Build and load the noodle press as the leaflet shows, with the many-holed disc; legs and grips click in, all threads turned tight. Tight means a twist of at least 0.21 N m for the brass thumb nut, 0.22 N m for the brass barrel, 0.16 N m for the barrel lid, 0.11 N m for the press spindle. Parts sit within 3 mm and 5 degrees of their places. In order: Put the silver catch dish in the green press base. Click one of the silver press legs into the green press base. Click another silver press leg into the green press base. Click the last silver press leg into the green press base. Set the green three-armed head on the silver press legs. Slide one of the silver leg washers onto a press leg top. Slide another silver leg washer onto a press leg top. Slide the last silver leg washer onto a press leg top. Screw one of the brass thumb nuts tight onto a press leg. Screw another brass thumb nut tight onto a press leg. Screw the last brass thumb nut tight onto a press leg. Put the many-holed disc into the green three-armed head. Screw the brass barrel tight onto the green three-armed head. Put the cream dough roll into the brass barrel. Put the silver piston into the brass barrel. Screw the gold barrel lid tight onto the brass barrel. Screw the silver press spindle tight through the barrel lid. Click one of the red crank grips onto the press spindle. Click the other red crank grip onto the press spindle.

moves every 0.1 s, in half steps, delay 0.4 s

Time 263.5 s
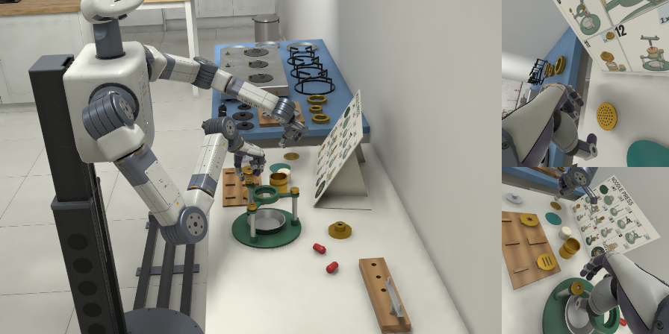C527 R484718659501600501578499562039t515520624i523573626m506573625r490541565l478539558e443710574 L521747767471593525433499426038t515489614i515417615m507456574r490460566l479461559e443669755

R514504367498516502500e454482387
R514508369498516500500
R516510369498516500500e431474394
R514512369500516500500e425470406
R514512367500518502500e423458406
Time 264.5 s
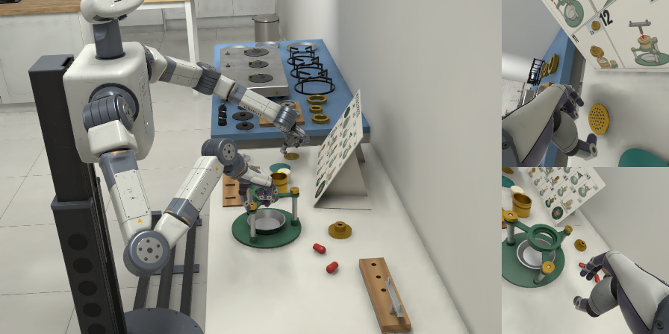C527 R491712598500600501591500542039t515520624i523573626m506573625r490540566l478540559e425697525 L521753767471592526433500426038t515489614i515417615m507456574r490460566l479461559e445672752

R510508408498508500500e459448468
R510508425498506500500
R507506450
R502502478
hold
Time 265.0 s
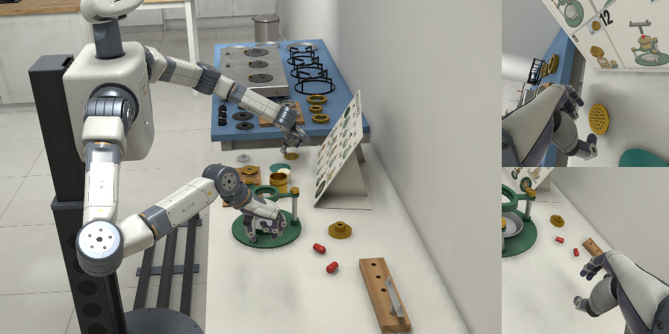C527 R495715565500600500595500531039t515520624i523573626m506573625r490540566l478540559e407677505 L521753767471592526433500426038t515489614i515417615m507456574r490460566l479461559e445671752

hold
L500502500
L498510498
L498518498
L498520500
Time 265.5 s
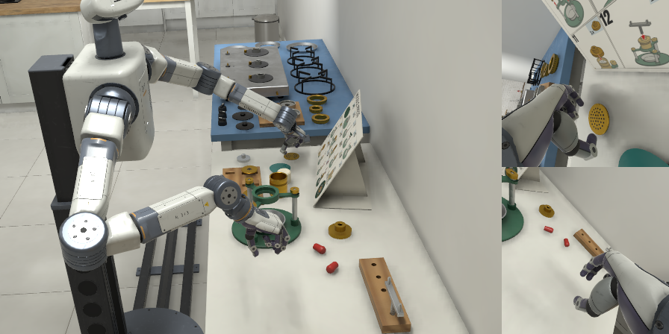C527 R496716553500600500596500529039t515520624i523573626m506573625r490540566l478540559e403671502 L521753767471592526433500426038t515489614i515417615m507456574r490460566l479461559e445672752

L500518500
L500516500
L500512500
L500510500
L500508500
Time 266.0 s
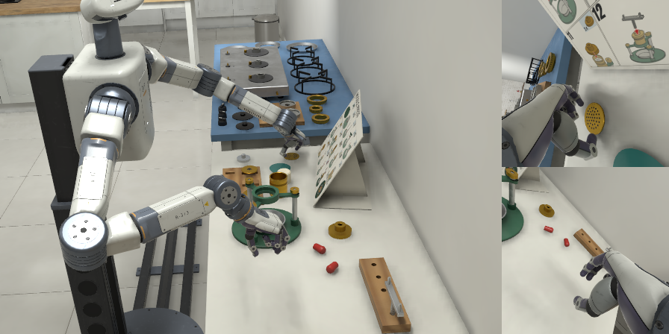C527 R496716554500600500596500529039t515520624i523573626m506573625r490540566l478540559e403671502 L521756767471592526433500426038t515489614i515417615m507456574r490460566l479461559e445673751

hold
L500508500
Lt501496496i501505493
Lt502495494
Lt502495494i501504494
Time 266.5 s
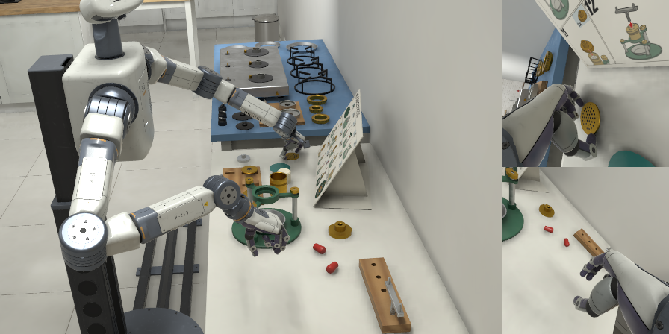C527 R496716553501600500596500529039t515520624i523573626m506573625r490540566l478540559e403671502 L521758767471592526433500426038t514489613i515417615m507456574r490460566l479461559e446674750

Lt500499501i500502501
L498500500t499495502i501508500m500500498r500500498l500500499
Lt499491502i501513499m500500497r500500497l501500497
Lt501488499i502513497m500500497
Lt501487498i502513496m500500497r500500497
Lm500500497r500500497l500500498
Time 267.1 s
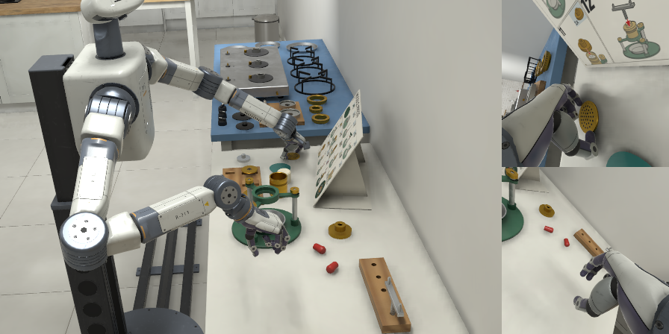C527 R496716554500600500596500529039t515520624i523573626m506573625r490540566l478540559e403671502 L521759767471592526433500426034t516486608i515419609m507456574r490460566l479461559e446675749

Lm500500497l500500498
Lm500500497r500500497l500500498
Lm500500497l501499498
L500502502m500500497r500499497l500499498
L500500502
L500498502m500500497l500499498
L500494502m500499498r499499498
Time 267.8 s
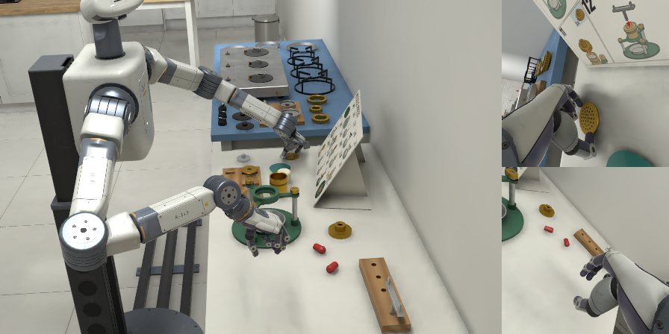C527 R496716553500600500596500529039t515520624i523573626m506573625r490540566l478540559e403671502 L521759767471592526433500426033t514487611i515421610m507456567r491460560l479461554e446675749

L500480500
L499462494500502500500
L495450473500508500500t502486497r500498499l500499499
L489444449500514500500
L484446420498520500500e485474525
L481450397498524500500e490478517
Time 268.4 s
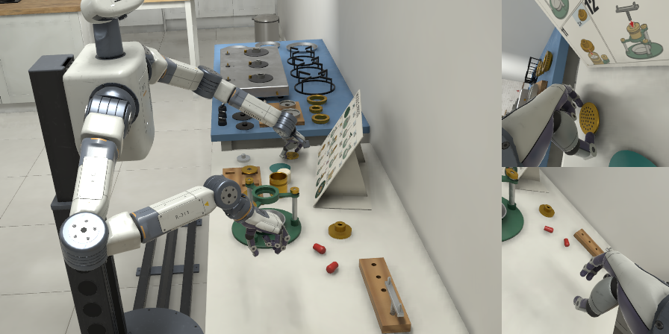C527 R496716554500600500596500529039t515520624i523573626m506573625r490540566l478540559e403671502 L521757767471592526433500426034t514487611i515421610m507455563r490459556l479459552e445674750

L476454381500530500500e495488510
L475454373500536502500e502494502
L473456371500540502500e508496497
L473458373500542502500e513498491
L471460370500544502500e520502486
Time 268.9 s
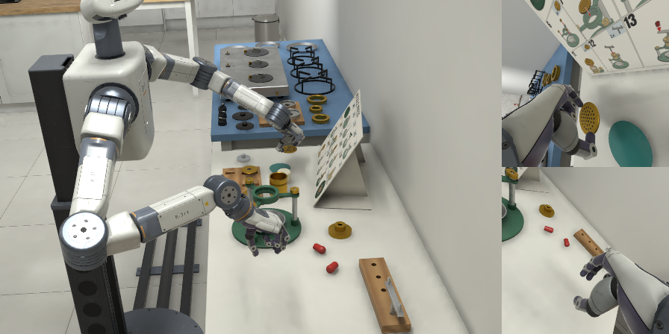C527 R496716554500600500596500529039t515520624i523573626m506573625r490540566l478540559e403671502 L518743751476592530423500436034t515487611i515421610m507455563r490457555l478458551e441668757

L473458373500544500500e526502481
L473460371500544500500e533504473
L475462373500544500500e536508466
L473464371500544502500e543508458
L471464372500542502500e547506451
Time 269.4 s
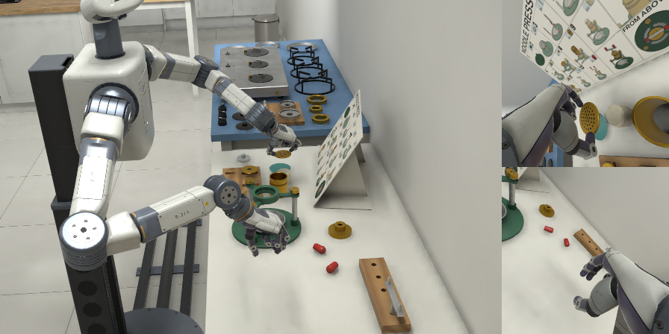C527 R496716554500600499596500529039t515520624i523573626m506573625r490540566l478540559e403671502 L511732717488592537405500469034t515487611i515421610m507455563r490457555l478458551e444667756

L473464371500542500500e550506443
L473466371498540500500e551508433
L473472374498534502500e550510425
L474478379500530502500e547510418
L479494393500524500500e536512421
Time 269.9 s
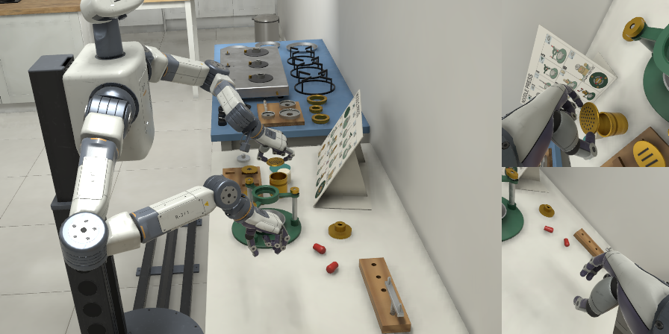C527 R496716554500600499596500529039t515520624i523573626m506573625r490540566l478540559e403671502 L505721682504592539400500509034t515487611i515421610m507455563r490457555l478458551e454669746

L483512414500518500500e525516434
L487532448498512500500e508518461
L494542479
L500530498
hold
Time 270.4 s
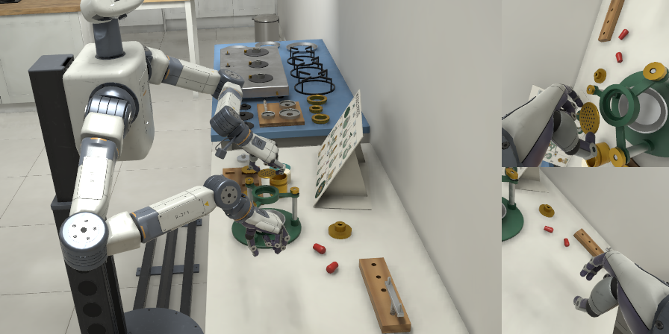C527 R496716553500600499596500529039t515520624i523573626m506573625r490540566l478540559e403671502 L498715649515592536408500539034t515487611i515421610m507455563r490457555l478458551e467671725

L500500502500500500500
hold
hold
L500504498502500502500
L500508496504500504500
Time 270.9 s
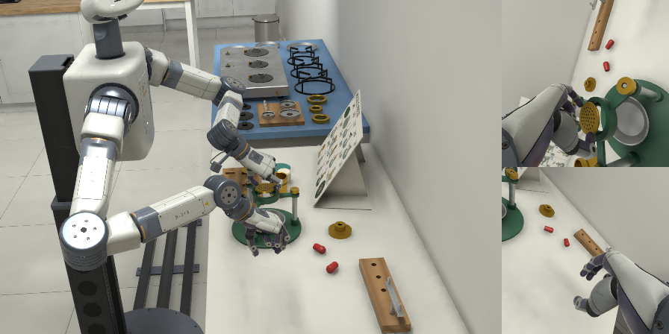C527 R496716554500600499596500529039t515520624i523573626m506573625r490540566l478540559e403671502 L497722642517592535410500544034t515487611i515421610m507455563r490457555l478458551e467675720

L500508496504500502500
L498506498
L498508500
L500508500
L500506500
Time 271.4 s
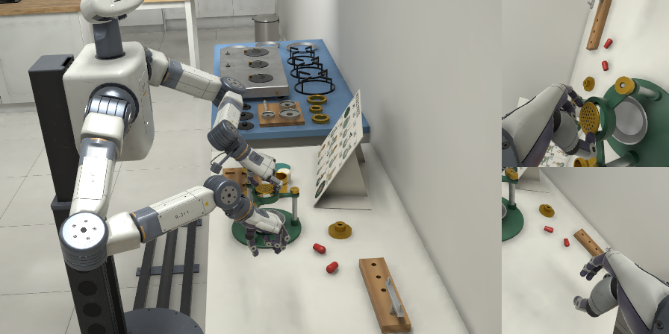C527 R496716554500600499596500529039t515520624i523573626m506573625r490540566l478540559e403671502 L497723642516592536410498544034t515487611i515421610m507455563r490457555l478458551e468675719

L500506500
hold
L500500500
hold
hold
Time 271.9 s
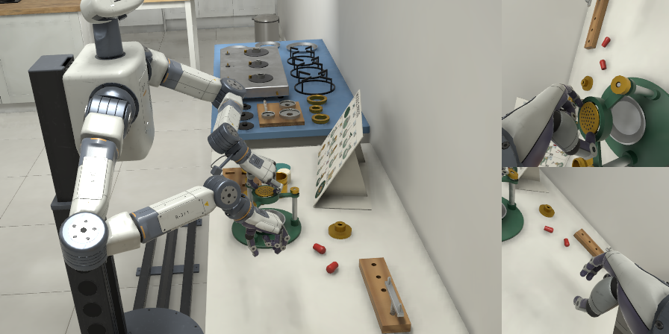C527 R496716554500600500596500529039t515520624i523573626m506573625r490540566l478540559e403671502 L497725642516592537410498544034t515487611i515421610m507455563r490457555l478458551e467676719

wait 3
L500498500t501489498i502511498
L500498500500502500500t500495499i501504499
L500496500t500501501i500499501
L500494500t500502504i500497505
L500494500t499504506i499496506
L500492500t500503504i499496506m500501504r500501502l500501501
L500488500t500502502m500501505
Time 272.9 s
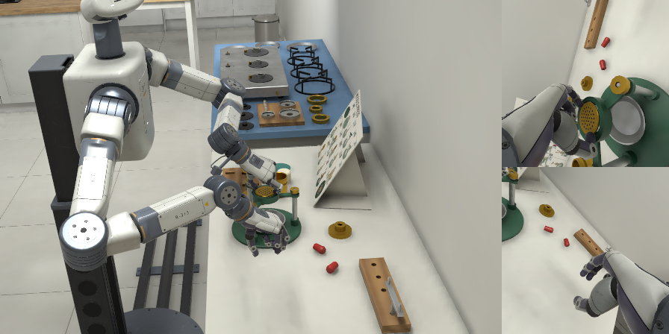C527 R496716554500600500596500529039t515520624i523573626m506573625r490540566l478540559e403671502 L497725642516592537410498544034t515487611i516421610m507455563r490457555l478458551e467676719

L500482500t501501500m500501505
L500474500i500499500m500500505r500502506l501502505
L500470500m500500505r500501504l500501504
L500480500m500500504l501502504
Lm500500503r500500502l501501503
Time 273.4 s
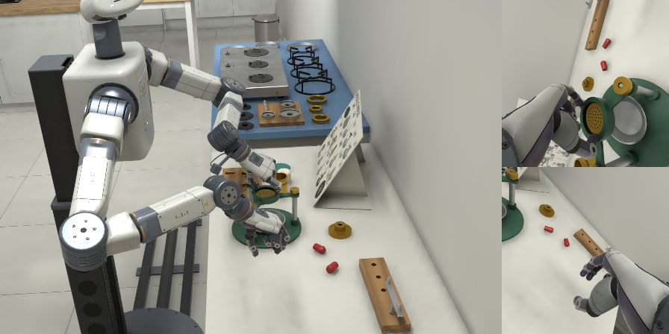C527 R496716554500600500596500529039t515520624i523573626m506573625r490540566l478540559e403671502 L497723642516592537411498545039t514490616i515416617m507456565r490457556l478458551e468675719

Ll501501503
Lr500500502
L500500500r500500502
L500496500r500500502l500500501
L500494500
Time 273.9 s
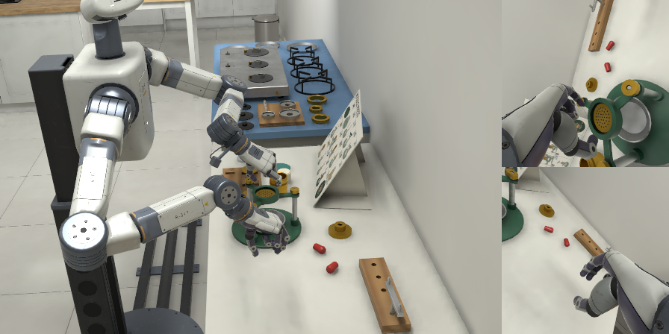C527 R496716554500600500596500529039t515520624i523573626m506573625r490540566l478540559e403671502 L497718642516592537411498545040t515491616i515415617m507456573r490459562l479461556e469673719

L500492500r500500502
L500486500
L500468500
L502456500
L500468500
hold
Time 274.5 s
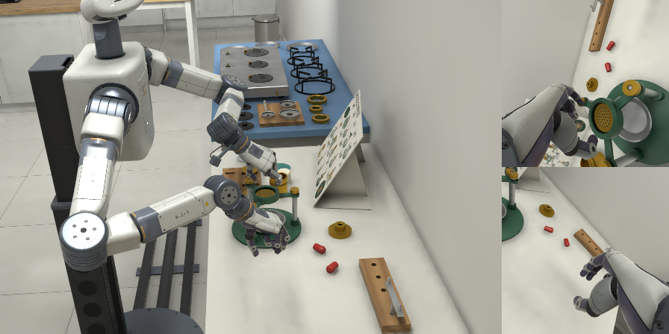C527 R496716554500600500596500529039t515520624i523573626m506573625r490540566l478540559e403671502 L497717642516592537411498545040t515491616i515415617m507456574r490459565l479461559e469673719

hold
L502500500
hold
hold
Lt500501501i501499501m500500501
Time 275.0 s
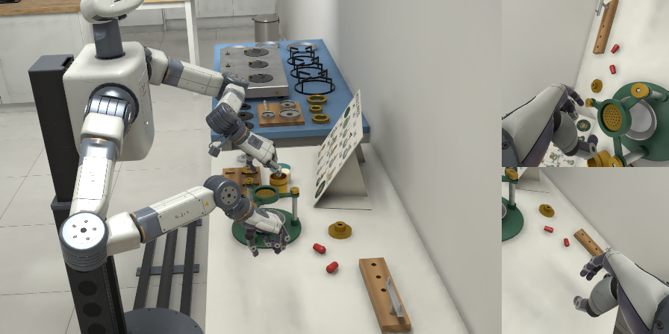C527 R496716554500600500596500529039t515520624i523573626m506573625r490540566l478540559e403671502 L497709642516592537411498545040t515491616i515415617m507456574r490459566l479461559e470670719

Lt501505504i502494505m499499512
Lt503512507i504487507m498486535
Lt500516506i507483506m499463547
Lt497514503i506486502m500443538
Lt501509501i505493500m501457519
Lt500505499m501473502
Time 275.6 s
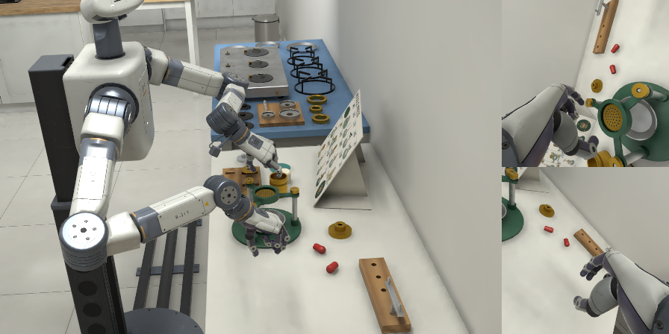C527 R496716554500600500596500529039t515520624i523573626m506573625r490540566l478540559e403671502 L497709642516592537411498545046t515494619i516411621m506457581r490459566l479461559e470670719

Lm501488499
hold
L500502504t499492501i500504501m500505500
L505508531496500504500t499489502i500512501m500511500e488492537
L514516562491500505500i500512501m500511500e470490575
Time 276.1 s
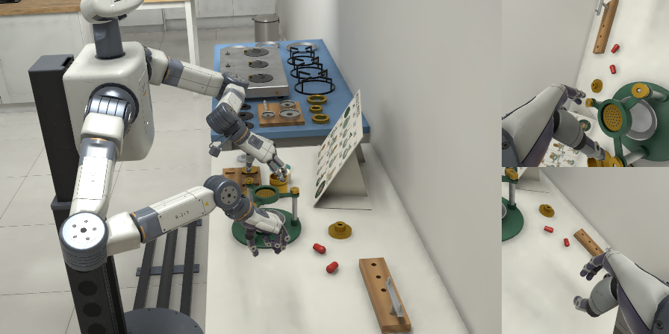C527 R496716554500600500596500529039t515520624i523573626m506573625r490540566l478540559e403671502 L497709642516592537411498545096t516511623i523394624m506402627r490459566l479461559e470670719

L521524591485500506500t500494501i500505500m500505500e446490609
L523528609481500508500t500499500m500501500e424488627
L524530619477500510500t500493501i500502501m500503500r500500499e406478631
L525530623473500511500t500499500i500501500m500501500e397466622
L526534621473500511500t500491501i500505501m500505500r500500498l500499499
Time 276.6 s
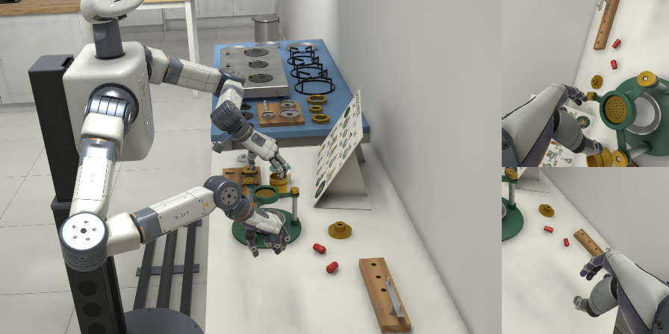C527 R496716553500600500596500529039t515520624i523573626m506573625r490540566l478540559e403671502 L498711648514593534411497545083t515503624i523405626m506405625r490459566l479461559e467669726

L524536615475500511500t501485500i500508500m500508499r500500497l501500497
L520544597479498510500t500501500i500499500m500500499r500500501l500500501
L516552574483498506500t500508499i500497499m500495500
L510558543490500503500l500500502
L504556517
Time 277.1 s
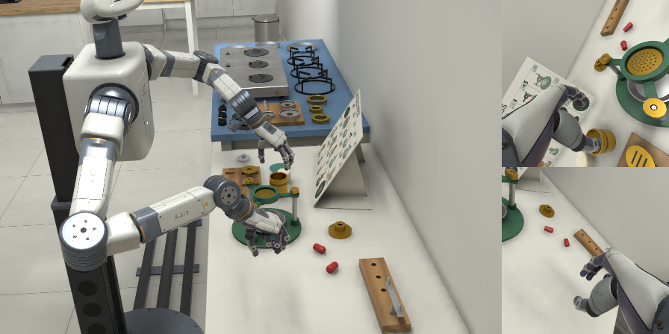C527 R496716554500600500596500529039t515520624i523573626m506573625r490540566l478540559e403671502 L505721682504599511411498546072t515495625i523408626m506409625r490459565l479461559e443663758

L500536502498500500500
hold
L500500500
hold
L500502500
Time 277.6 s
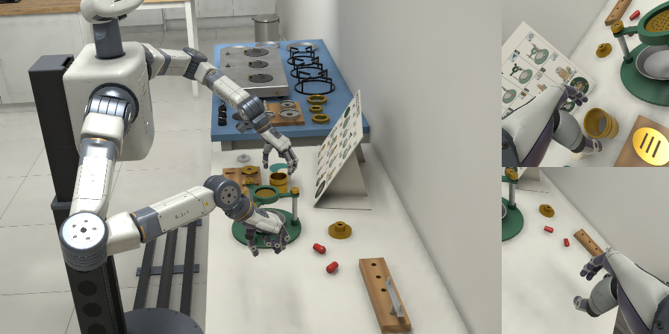C527 R496716554500600500596500529039t515520624i523573626m506573625r490540566l478540559e403671502 L507735695500600500411499545078t515500625i523407625m506406625r490459566l479461560e432661765

L502512500
L502524500
L500532500
L498534498
L500532500
L500528500
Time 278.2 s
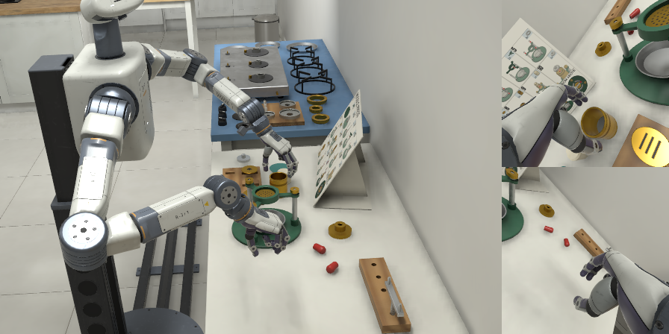C527 R496716554500600500596500529039t515520624i523573626m506573625r490540566l478540559e403671502 L508737695500600500411500545078t515500625i524407625m506406625r490459566l479461560e432663764

L500520500
L500514500
hold
hold
Lt500496500i500505500m500505500
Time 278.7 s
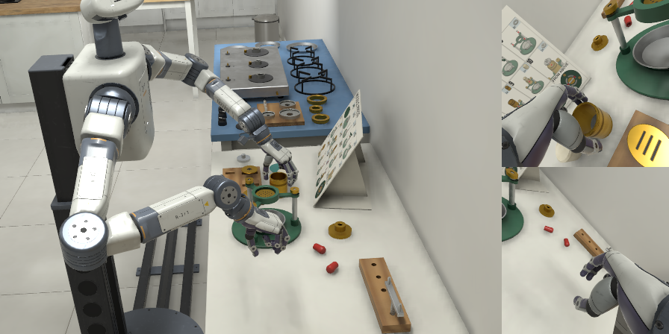C527 R496716554500600500596500529039t515520624i523573626m506573625r490540566l478540559e403671502 L508745695500600500411500545078t515500625i524407625m506406625r490459566l479461560e433667762

hold
Lt500496500i500505500m500505500
Lt500496500i500505500m500505500
Lt500496500i500505500m500505500
Lt500496500i500505500m500505500
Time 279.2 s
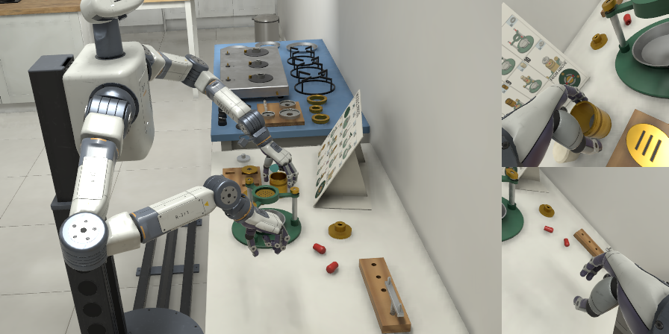C527 R496716554500600500596500529039t515520624i523573626m506573625r490540566l478540559e403671502 L508746695500600500411500545074t515498625i523409625m506409625r490459566l479461560e433668762

Lt500496500i500505500m500505500
Lt500496500i500505500m500505500
Lt500496500i501500500m500505500
Lt500501500i500499500m501500500
Lt501486499i499507500m500506499r500500499l500500499
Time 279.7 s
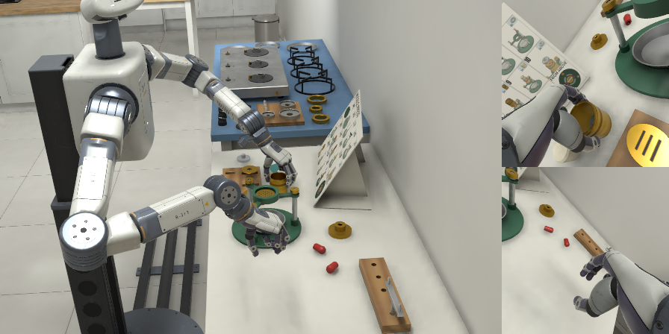C527 R496716554500600500596500529039t515520624i523573626m506573625r490540566l478540559e403671502 L507746695500600500411500545061t515493625i523417625m506416625r490459566l479461560e433668762

Lt502469494i498516498m500515496r500500497l500500498
Lt503455487i498523495m499522493l501500497
Lt503457488i498523496r500500497
Lt504456487i498525495m499524493r500500497l501499497
Lt504456486
Lr499500497l500500498
L500498500r499500497l500500498
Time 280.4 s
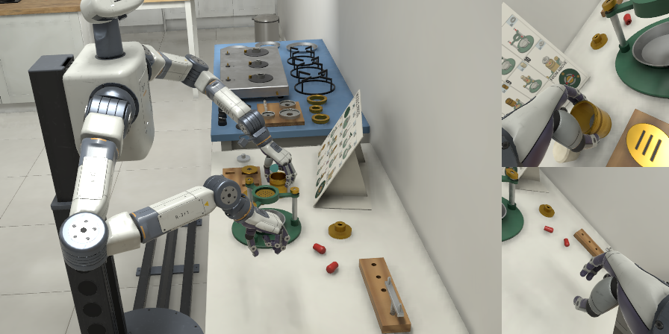C527 R496716554500600500596500529039t515520624i523573626m506573625r490540566l478540559e403671502 L507746695500600500411500545053t515488624i523419625m506420625r491459564l479461557e433668762

L500478498e503482506
L498452496r500499497l500499498
L497422486
L493402471500498500500
L489394447r500499498l500499499
L486396424500496500500
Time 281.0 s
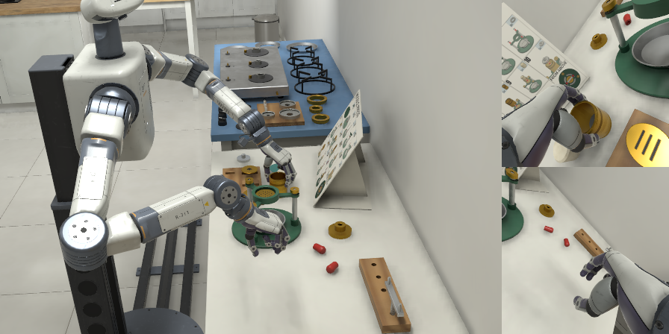C527 R496716554500600499596500529039t515520624i523573626m506573625r490540566l478540559e403671502 L507745695499600500411500545053t515488625i523419625m505420625r490459559l479460553e433666762

L482398406500496500500
L478404399500496500500e567498459
L477412393500496500500e580496444
L475418389500496500500e590496427
L476432385500496502500e592500411
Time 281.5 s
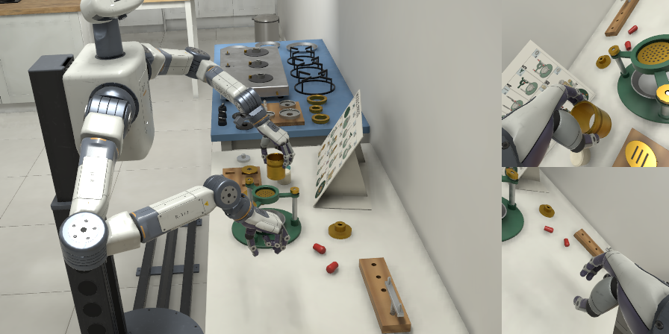C527 R496716554500600499596500529039t515520624i523573626m506573625r490540566l478540559e403671502 L505721684500600500410500543053t515488625i523419625m505420625r490458556l478459551e437661763

L476454387500496502500e585504402
L481502412500496500500e555518419
L486548442e522536446
L493564473e499540476
L497556494500500500500e491528493
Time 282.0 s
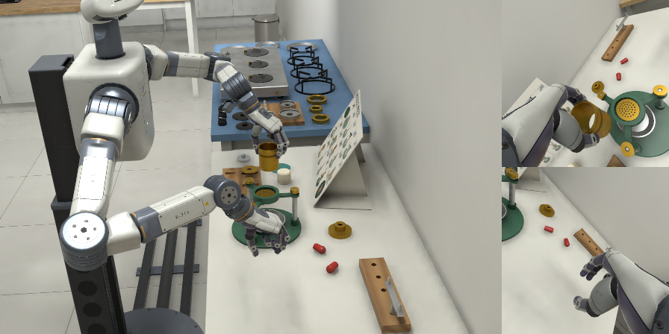C527 R496716554500600499596500529039t515520624i523573626m506573625r490540566l478540559e403671502 L500700658500600500408500540053t515488625i523419625m505420625r490458556l478459551e458660746

L500534500e492516501
Lt502456486r500499500l500499500e498504502
hold
hold
hold
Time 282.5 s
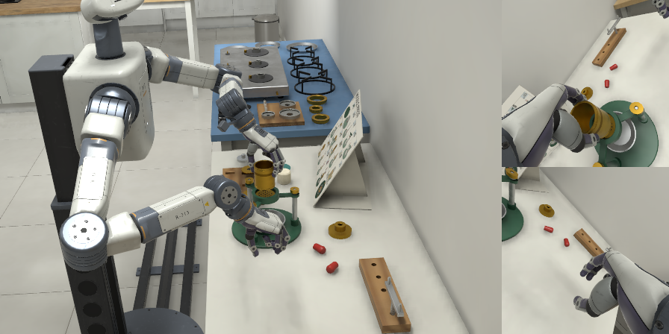C527 R496716554500600499596500529039t515520624i523573626m506573625r490540566l478540559e403671502 L496708641500600500407499538053t515488625i523419625m505420625r490458556l478459551e464668733

L500500502
L502504500500500502500
L502506500
L500506500
L500506500
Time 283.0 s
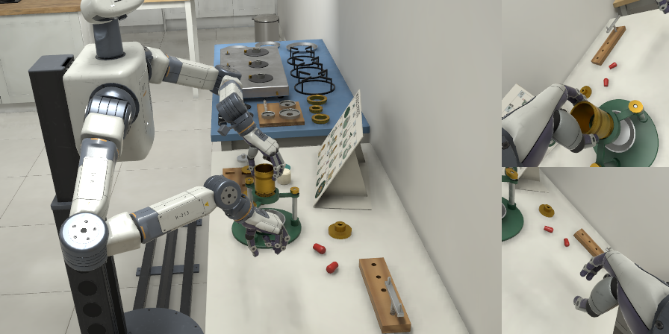C527 R496716553500600500596500529039t515520624i523573626m506573625r490540566l478540559e403671502 L496710641500600500407500538053t514488624i523420625m505420625r490457556l478458551e464668733

L500504500
L500504500
L500504500t505455486m500523493
L500504500
L500506500
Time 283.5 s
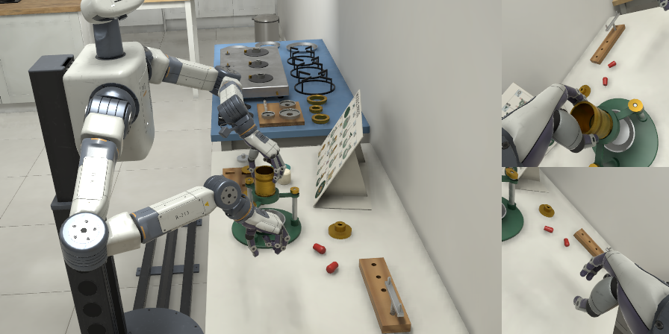C527 R496716554500600500596500529039t515520624i523573626m506573625r490540566l478540559e403671502 L496712641499600500407499538053t514488624i523420625m505420625r490457556l478458551e463669734

L500502502
L500502502500500502500
hold
hold
L500502502500532500500
